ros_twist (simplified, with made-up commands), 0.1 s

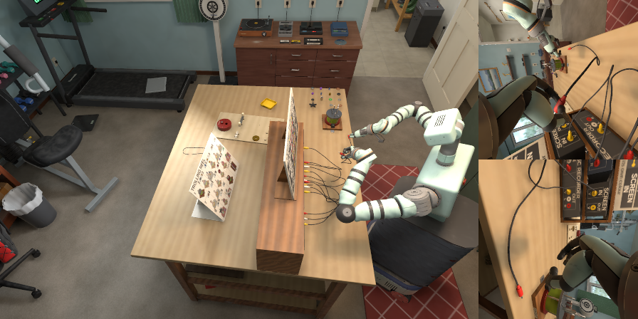R 544 -172 111, 44 -41 -80, 68 74 0, 10, tips 15 24 91, 15 56 92, 5 36 62. L 516 112 217, 69 14 -71, -21 98 0, 2, tips 15 -28 90, 16 -48 92, 5 -38 53. Base. Camera 249 1225 1413, 44 -48 -76, -78 -62 -6

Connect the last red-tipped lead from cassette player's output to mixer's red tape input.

right_twist: {linear: {x: 0.099, y: -0.188, z: -0.051}, angular: {x: 0.05, y: 0.03, z: -0.39}}
right_gripper: {position: 0.010}
right_thumb: {thumb_x: 0.000, thumb_y: 0.000, thumb_z: 0.000}
right_index: {index_x: 0.000, index_y: 0.000, index_z: 0.000}
right_middle: {middle_x: 0.000, middle_y: 0.000, middle_z: 0.000}
left_twist: {linear: {x: 0.000, y: 0.000, z: 0.000}, angular: {x: 0.00, y: 0.00, z: 0.00}}
left_gripper: {position: 0.000}
left_thumb: {thumb_x: 0.000, thumb_y: 0.000, thumb_z: 0.000}
left_index: {index_x: 0.000, index_y: 0.000, index_z: 0.000}
left_middle: {middle_x: 0.000, middle_y: 0.000, middle_z: 0.000}
cmd_vel: {linear: {x: 0.000, y: 0.000}, angular: {z: 0.00}}
